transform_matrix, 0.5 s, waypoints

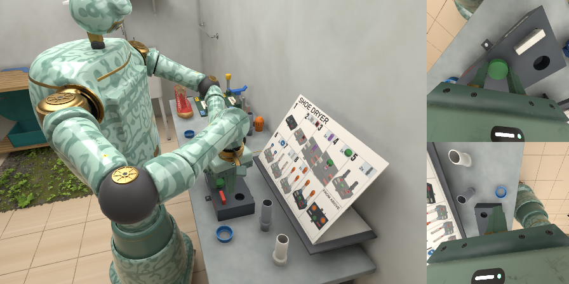R 425 -215 250, -1 1 -100, -86 -51 0, 0. L 372 -13 83, -1 1 -100, 59 81 0, 41. Base. Camera 443 -743 772, -9 82 -57, 100 8 -5
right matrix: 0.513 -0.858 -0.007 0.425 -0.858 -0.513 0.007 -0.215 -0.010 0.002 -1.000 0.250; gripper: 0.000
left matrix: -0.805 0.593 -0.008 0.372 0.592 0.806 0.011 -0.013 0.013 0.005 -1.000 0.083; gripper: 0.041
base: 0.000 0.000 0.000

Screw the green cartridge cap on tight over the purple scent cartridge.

right matrix: 0.513 -0.858 -0.007 0.425 -0.858 -0.513 0.007 -0.215 -0.010 0.003 -1.000 0.250
left matrix: -0.733 0.680 -0.007 0.372 0.680 0.733 0.012 -0.013 0.014 0.004 -1.000 0.080; gripper: 0.032
